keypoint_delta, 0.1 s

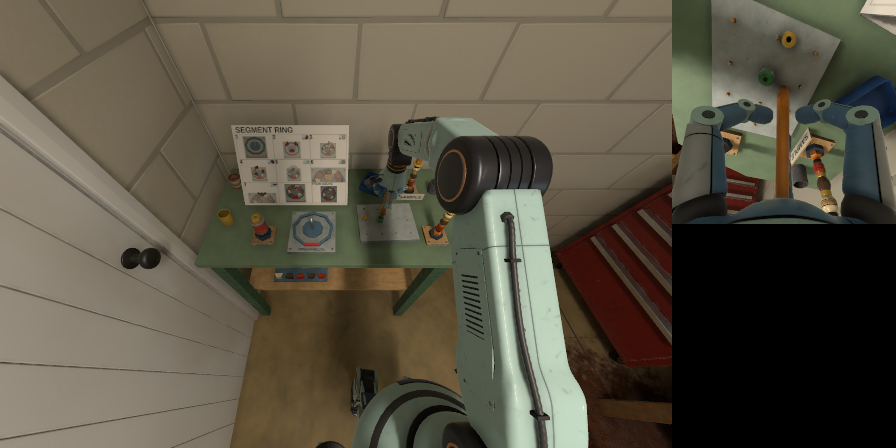R 183 612 539, -1 100 0, 16 0 99, 28, tips 0 -22 132, 19 11 132, -19 11 132. Base. Camera 713, 0 82 58, 100 0 0

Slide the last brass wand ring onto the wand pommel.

R500496500501501504499501496t500500500i500500500m499501500
